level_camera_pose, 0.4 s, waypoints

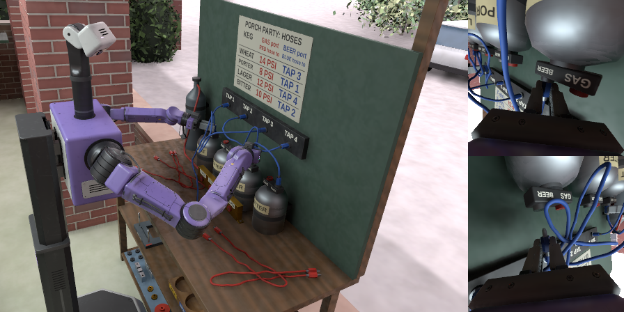R 140 699 1434, 33 25 91, -94 0 34, 17. L -45 747 1756, 97 15 -18, 18 1 98, 17. Base. Camera 984, 4 45 89, 100 -8 0
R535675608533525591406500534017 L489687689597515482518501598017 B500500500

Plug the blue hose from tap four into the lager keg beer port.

R535675609533525591406500534000 L488687689597514482518501598031
